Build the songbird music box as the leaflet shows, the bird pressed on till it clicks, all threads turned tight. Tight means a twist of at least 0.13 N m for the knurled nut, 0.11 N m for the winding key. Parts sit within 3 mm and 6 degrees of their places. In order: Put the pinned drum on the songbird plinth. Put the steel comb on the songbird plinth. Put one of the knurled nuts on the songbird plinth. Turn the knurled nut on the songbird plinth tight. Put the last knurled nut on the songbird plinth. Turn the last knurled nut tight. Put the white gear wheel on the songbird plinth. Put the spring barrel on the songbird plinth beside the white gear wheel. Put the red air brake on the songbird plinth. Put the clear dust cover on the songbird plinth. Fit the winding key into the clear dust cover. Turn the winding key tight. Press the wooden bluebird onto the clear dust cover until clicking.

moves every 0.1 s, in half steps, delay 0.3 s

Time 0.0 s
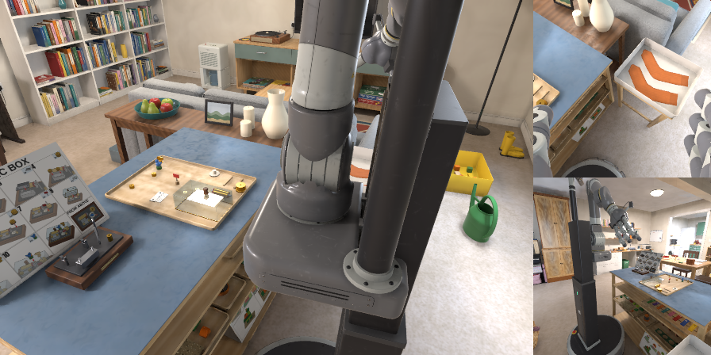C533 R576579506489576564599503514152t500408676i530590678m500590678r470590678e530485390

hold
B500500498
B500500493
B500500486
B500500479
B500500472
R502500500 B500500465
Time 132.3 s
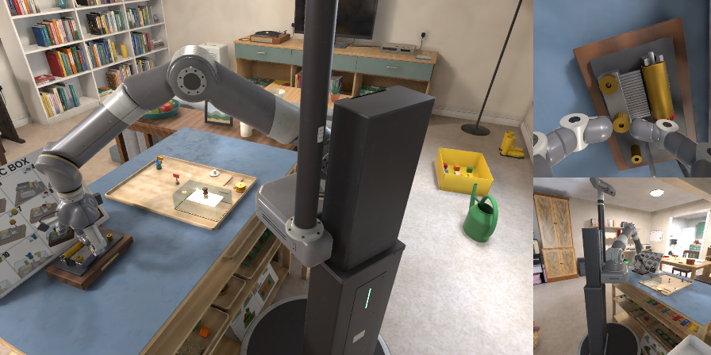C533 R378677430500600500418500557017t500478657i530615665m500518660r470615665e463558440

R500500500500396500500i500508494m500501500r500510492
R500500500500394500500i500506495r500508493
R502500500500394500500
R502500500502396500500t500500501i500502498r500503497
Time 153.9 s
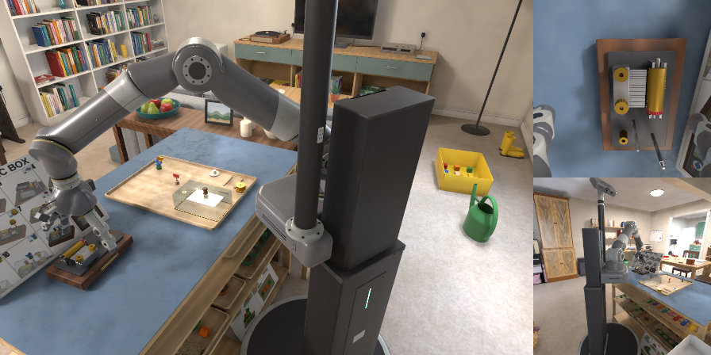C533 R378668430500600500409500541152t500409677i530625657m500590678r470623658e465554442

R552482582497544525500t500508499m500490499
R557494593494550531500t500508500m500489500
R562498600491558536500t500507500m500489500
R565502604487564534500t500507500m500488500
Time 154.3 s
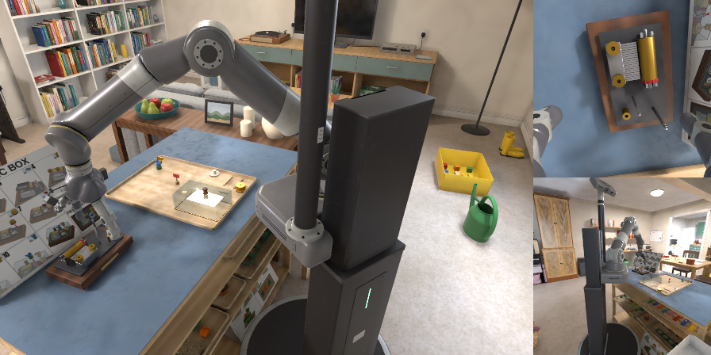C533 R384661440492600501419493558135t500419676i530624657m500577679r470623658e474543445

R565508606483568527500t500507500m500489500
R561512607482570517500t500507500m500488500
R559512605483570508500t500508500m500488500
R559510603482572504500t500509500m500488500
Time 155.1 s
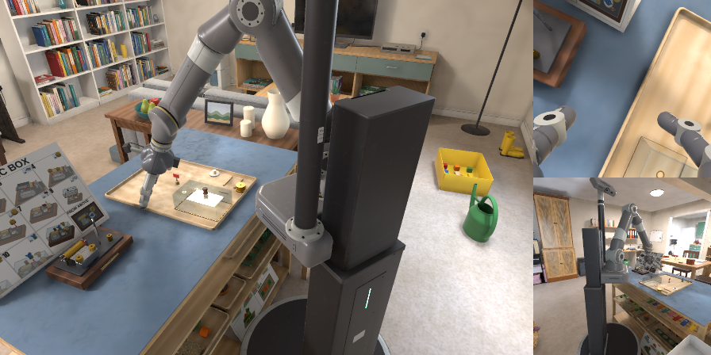C533 R409663485463593509508494599091t500436676i530624657m500550678r470623658e498526457

R559510603488570502500t500509500m500488500
R556512601489570495500t500511500m500488500
R554512599494568487500t500512500m500489500
R552512598501566482500t500512500m500495500
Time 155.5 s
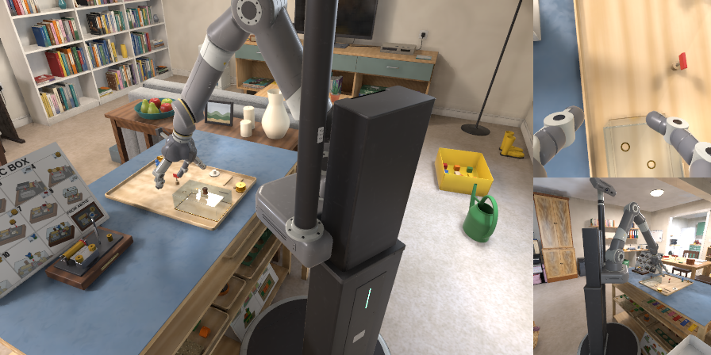C533 R422666507467593515560508580068t500445676i530624657m500537678r470623658e499526461

R553512602509566479500t500512500m500496500
R553514604511560480500t500513500
R550516598512552486500t500513500
R544522581511540492500t500506499m500498499
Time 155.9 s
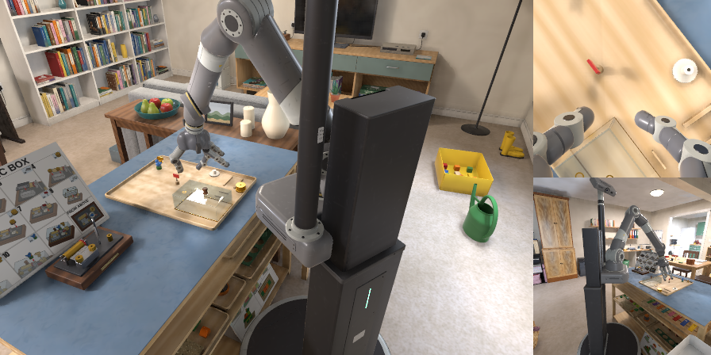C533 R435668529484596523592506538044t500457676i530624657m500524678r470623658e489532458

R530530552508524497500t500505498i500498502m500491497r500500499
R516528528506512499500t500504500i500500499m500499500r500501499
R508514511504504501500t500504499i500499500m500497499
R502502502t500508498i500497502m500492497r500500499
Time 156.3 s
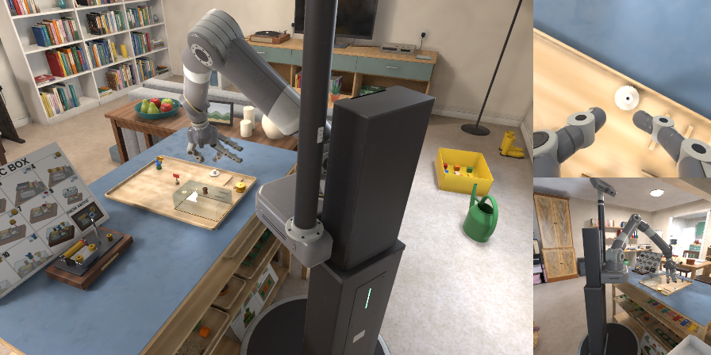C533 R446672550505595532600495498029t500470676i530624657m500522678r470623658e473545457

R500498498500500500500t500502500i500503497m500503501r500504497
Rt500501500m500501500r500503497
R500500500t500499502m500507503
R500510500t500500501m500504501r500505496
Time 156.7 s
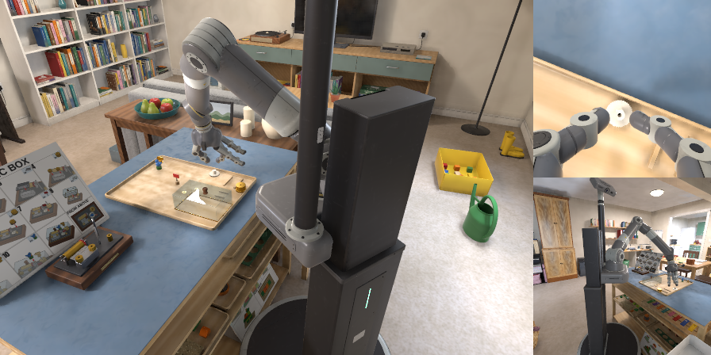C533 R448676554506594534600496492020t500474675i530619662m500517676r470621660e470548459

R500528498i500503497
R499542496
R499540496r500501499
R502532498i500503497
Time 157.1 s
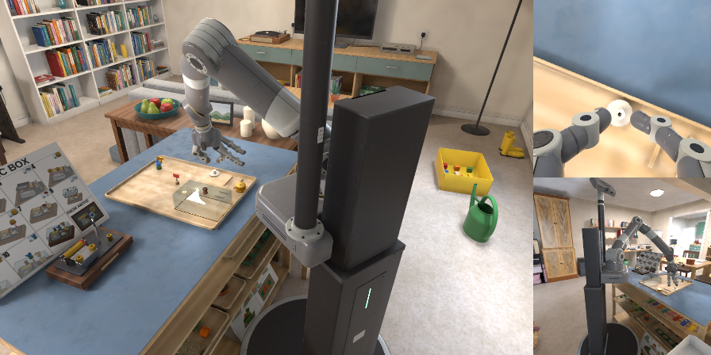C533 R448676554507594534600496492022t500475676i530620661m500520678r470621660e469549459

R500522500i500503497
R500514500i500503497
R500508500i500504497
R500504500
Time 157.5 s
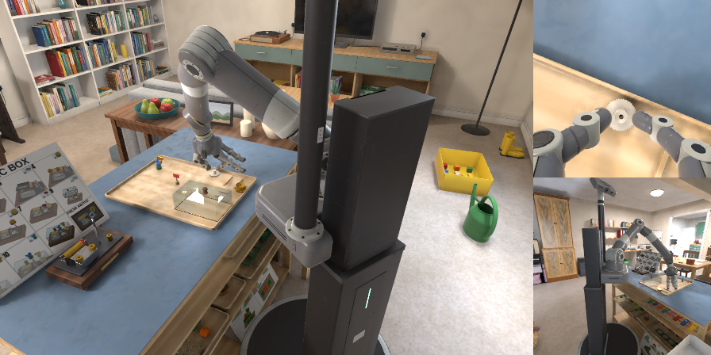C533 R448685553507594534600495492023t500476676i530618663m500522678r470625657e466553461

hold
Ri500505496
Rt500505500i500505495m500495500
hold
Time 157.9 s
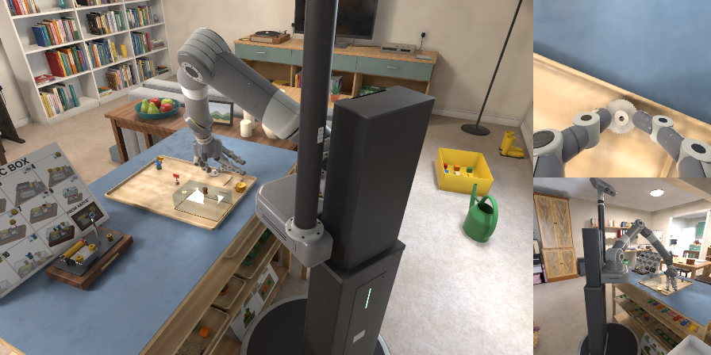C533 R448687553507594534600496492023t500476676i530618663m500522678r470625657e466554462

Rt500505500
Rt500505500m500495500
Rt500505500m500495500
Rt500501500m500499500
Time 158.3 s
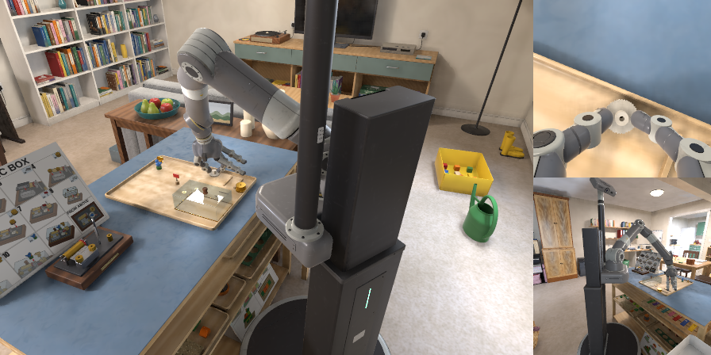C533 R448687553507594534600496492017t500479676i530623658m500519678r470625657e466554462

Rt500503498i500498502m500494497r500498502
Rt500507497i500495505m500489495r500494505
Rt500509496i500493506m500485494r500493506
Ri500492506m500487495r500492506
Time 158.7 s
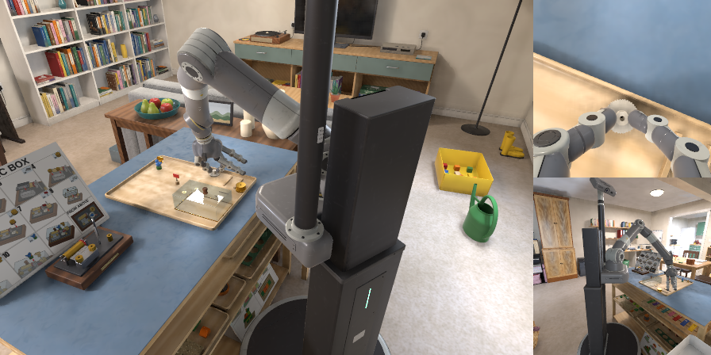C533 R448687553507594534600496492012t500481676i530624657m500517679r470625657e466554462

R500498500t500510496i500492506m500487495r500492506
R500494500i500492506r500492506
R500486500i500492505r500492505
R500480500i500492505r500492505
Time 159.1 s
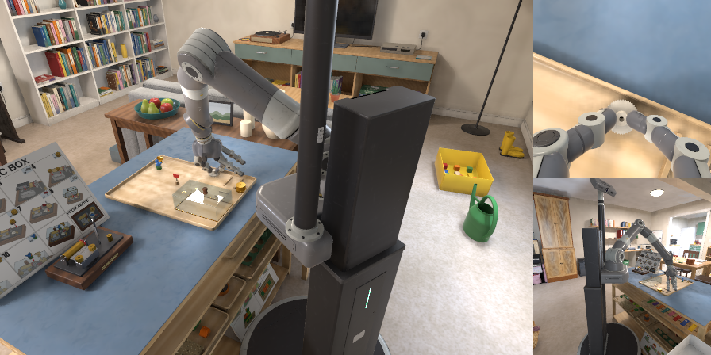C533 R448687553507594534600496492010t500482676i530616664m500515677r470617664e466554462

R502474500i500492505r500492505
R502468500i500492505r500492505
R500466500i500492505r500492505
R500466500i500493504r500494503
